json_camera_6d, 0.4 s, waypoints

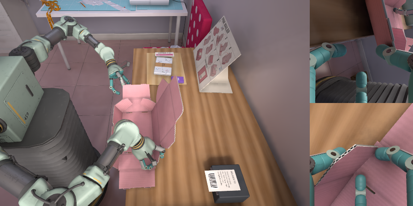R -4 235 826, 40 58 71, -91 32 25, 48, tips 0 -33 147, 27 15 146, -29 15 146. L -176 -76 1080, 44 88 -17, 24 -29 -93, 50, tips 0 32 146, 29 -16 146, -29 -17 146. Base. Camera 1586, 1 -66 -75
{"right": {"position": [-0.004, 0.235, 0.826], "rotation": [0.086, 0.750, -0.656, -0.913, 0.323, 0.249], "gripper": 0.048, "thumb": [0.000, -0.033, 0.147], "index": [0.027, 0.015, 0.146], "middle": [-0.029, 0.015, 0.146]}, "left": {"position": [-0.176, -0.076, 1.080], "rotation": [0.869, -0.363, 0.337, 0.237, -0.294, -0.926], "gripper": 0.050, "thumb": [0.000, 0.032, 0.146], "index": [0.029, -0.016, 0.146], "middle": [-0.029, -0.017, 0.146]}, "base": [0.000, 0.000, 0.000]}

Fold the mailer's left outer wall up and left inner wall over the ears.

{"right": {"position": [-0.006, 0.242, 0.837], "rotation": [0.090, 0.748, -0.658, -0.915, 0.322, 0.242], "gripper": 0.061, "thumb": [0.000, -0.035, 0.147], "index": [0.025, 0.029, 0.148], "middle": [-0.034, 0.027, 0.149]}, "left": {"position": [-0.156, -0.079, 1.017], "rotation": [0.980, -0.142, 0.141, 0.125, -0.116, -0.985], "gripper": 0.052, "thumb": [0.000, 0.034, 0.147], "index": [0.029, -0.017, 0.146], "middle": [-0.029, -0.017, 0.146]}, "base": [0.000, 0.000, -0.001]}
